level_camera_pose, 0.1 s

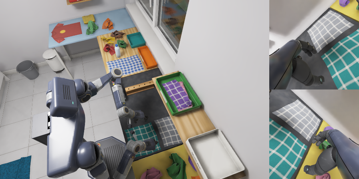R 39 1181 300, 2 100 1, 93 -2 36, 67, tips 15 6 125, 24 87 125, 7 87 125, -10 40 66, -21 39 59. L -20 1180 495, 2 100 1, -98 2 -21, 66, tips 15 -6 124, 24 -87 125, 6 -88 125, -10 -40 66, -22 -39 59. Base. Camera 1338, -5 82 57, 100 6 0
R510795325502600501593498536067t500500500i500500500m500500500r500500500l500500500 L495795374502600501402502479066t500500500i500500500m500500500r500500500l500500500 B500500500

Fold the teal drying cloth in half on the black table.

R508806324502600501594498534066t500501500 L493806373502600500402502479067r500500499
